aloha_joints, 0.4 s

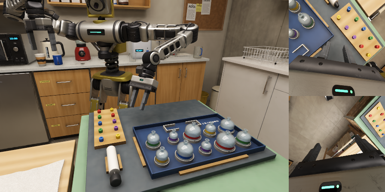R joints 112 31 -89 103 -69 97 -106, 393 -90 1130, 0 0 -100, 0 100 0, 110. L joints 70 92 -91 122 -113 43 22, 401 368 914, 48 -13 -87, -28 -96 -1, 40. Torso joints 440. Base. Camera 956 593 1207, -87 -30 -38, -33 94 0
[1.216, 1.607, -1.595, 2.126, -1.976, 0.748, 0.383, 0.37, 1.960, 0.540, -1.559, 1.801, -1.196, 1.697, -1.853, 1.00, 0.440, 0.000, 0.000, 0.000]

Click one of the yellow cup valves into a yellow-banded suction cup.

[1.151, 1.505, -1.597, 2.229, -1.912, 0.714, 0.051, 0.37, 1.960, 0.540, -1.559, 1.801, -1.196, 1.697, -1.853, 1.00, 0.440, 0.000, 0.000, 0.000]
